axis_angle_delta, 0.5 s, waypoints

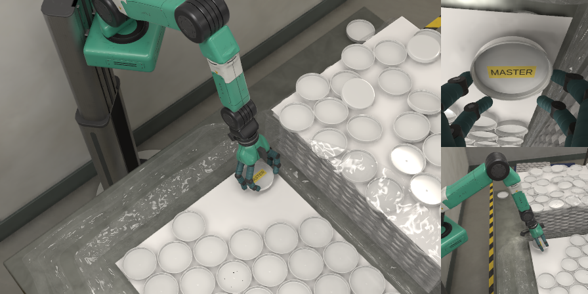R 505 -317 55, 29 -21 -93, 58 81 0, 90, tips 19 -55 146, 18 51 146, -18 37 146, -18 -37 146. Camera 585 -1235 1730, -11 51 -85, 99 16 -3

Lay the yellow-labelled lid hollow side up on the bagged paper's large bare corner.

position: 0.0 0.0 -1.3; rotation: 0.61 0.48 -0.64 0.9; gripper: 7.4; thumb: 0.0 0.5 0.0; index: 0.1 -0.8 0.0; middle: 0.0 0.2 0.0; ring: 0.0 -0.2 0.0
